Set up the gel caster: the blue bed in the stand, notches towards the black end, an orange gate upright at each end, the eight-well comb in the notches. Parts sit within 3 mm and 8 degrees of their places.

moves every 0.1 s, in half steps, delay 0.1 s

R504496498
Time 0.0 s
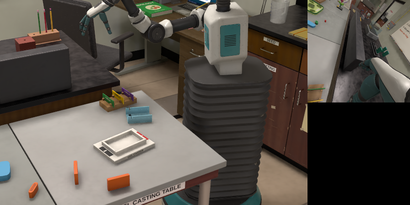C529 R441684745501600499401500488096t515488623i521606624m504606625r487607622l472604602e503696783

hold
Ri501500500r500489501l500498501
R502498499i502500500m501500500r500458494l502476507
Rm502500500r502436467l506446496
Rm502500500r503448447l507438468
Ri501500500r502476454l504461454
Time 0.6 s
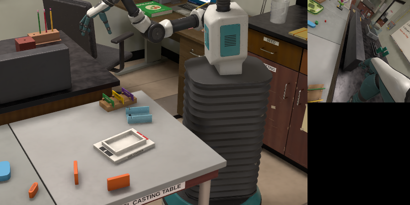C529 R441684745501600499401501488096t515488623i523605624m505606625r488565615l474579609e503696783

Rr501496475l502487462
Rr500500493l500501483
hold
Rr500500498l501500498 B501502503
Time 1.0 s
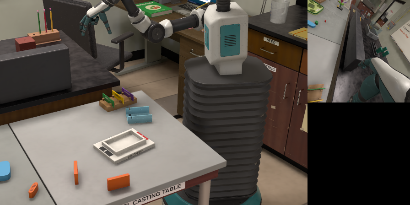C529 R441684745501600499401501488096t515488623i524605624m506606625r490540568l478539562e503696783

B502507512
B503514525
B505521537
B506527548
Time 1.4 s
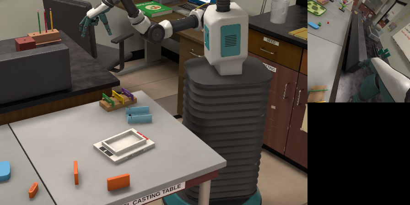C529 R441684738501600499401501484096t515488623i524605624m506606625r490540566l479539560e503696777

B507532557
B508536566
B508540572
B508542575
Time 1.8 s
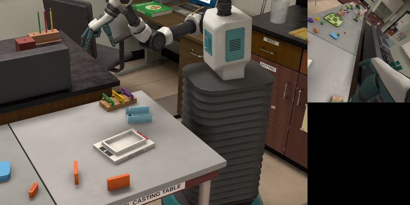C529 R450684699501600499405501468096t515488623i524605624m506606625r490540566l479539560e504696749

B509543577
B509543578
B508542576
B508540572
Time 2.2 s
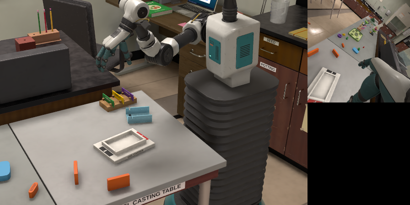C529 R471684651501600500415501447096t515488623i524605624m506606625r490540566l479539560e512696712

B507536565
B507532557
B506527547
B505520536
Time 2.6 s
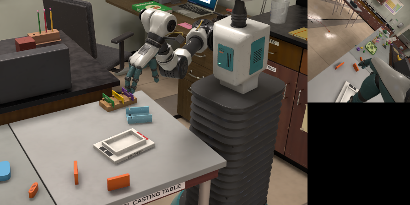C529 R498684614501600500427501432096t515488623i524605624m506606625r490540566l479539560e526696682

B503513525
B502506512
hold
hold
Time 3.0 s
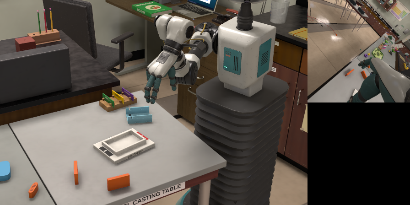C529 R511684600500600500433501426096t515488623i524605624m506606625r490540566l479539560e534696671

hold
hold
hold
R504494500
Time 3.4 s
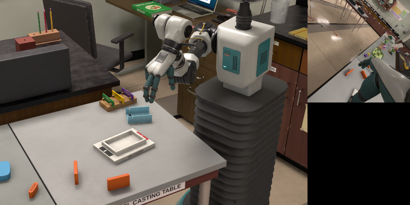C529 R510684601501600500433501426096t515488623i524605624m506606625r490540566l479539560e533696671

R504484503e499486503
R504466503e501468506
R504448503e502448508
R504440503e500438509
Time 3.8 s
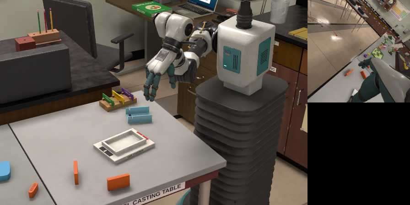C529 R511681601501600500433500426096t515488623i524605624m506606625r490540566l479539560e533693671

R503442501e500438509
R503448501e500444509
R502454499e502450508
R502458499e504454507
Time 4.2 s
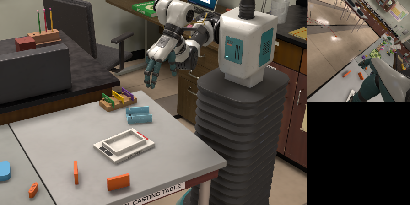C529 R511670601501600500433500426096t515488623i524605624m506606625r490540566l479539560e534680673

R503456501e504454507
R503460501e505458506
R503472501e506468503
R502488499501500502500
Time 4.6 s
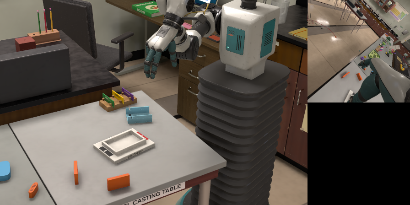C529 R511661601501600500433500426096t515488623i524605624m506606625r490540566l479539560e534671674

hold
hold
hold
hold
